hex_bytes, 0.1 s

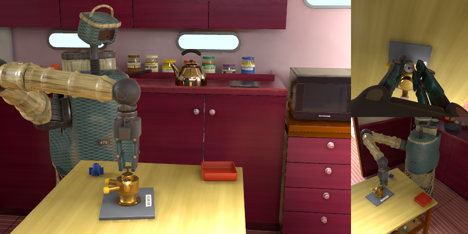R -149 493 1355, 0 100 0, 100 0 -9, 27. Base. Camera 610, 0 24 97, 100 0 0

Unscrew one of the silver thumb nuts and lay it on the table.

7F77FD8007EA7F6A8CC2E800800800
